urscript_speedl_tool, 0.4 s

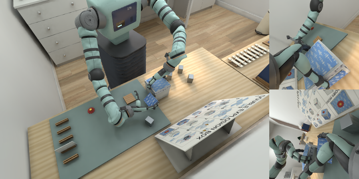R 28 631 423, 43 -30 85, 86 41 -30, 81, tips 13 -29 91, 18 107 92, 3 109 92. L 93 645 516, 0 100 0, 87 0 49, 81, tips 13 23 96, 18 -101 97, 3 -101 98. Base. Camera 740, -5 80 60, 100 7 0

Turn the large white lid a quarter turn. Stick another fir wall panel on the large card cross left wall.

speedl(in_tool([0.002, -0.001, -0.002, 0.00, 0.00, 0.00]), a=5) # right
rq_move(0) # right
set_thumb([0.000, 0.000, 0.000]) # right
set_index([0.000, 0.000, 0.000]) # right
set_middle([0.000, -0.005, 0.003]) # right
speedl(in_tool([0.000, 0.000, 0.000, 0.00, 0.00, 0.00]), a=5) # left
rq_move(0) # left
set_thumb([0.000, 0.000, 0.000]) # left
set_index([0.000, 0.000, 0.000]) # left
set_middle([0.000, 0.000, 0.000]) # left
set_base([0.000, 0.000, 0.000])
